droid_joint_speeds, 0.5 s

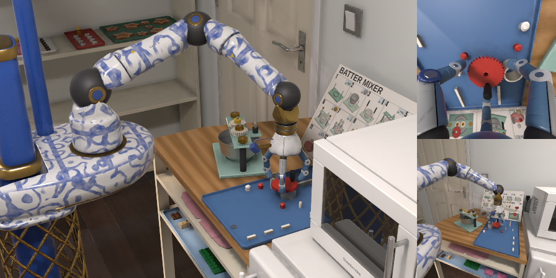R joints -4 66 -59 88 61 62 -122, 505 -278 859, -2 -1 -100, 60 80 -2, 83, tips 0 -49 147, 43 25 147, -43 25 147. Torso joints 564. Base. Camera -266 -1564 1753, 35 82 -45, 91 -41 -4

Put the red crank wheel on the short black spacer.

[0.00, 0.03, -0.01, 0.00, 0.04, 0.00, -0.02, 0.45, 0.000, 0.008, 0.000, -0.007, -0.003, 0.000, 0.005, -0.003, 0.000, -0.001, 0.000, 0.000, 0.000]
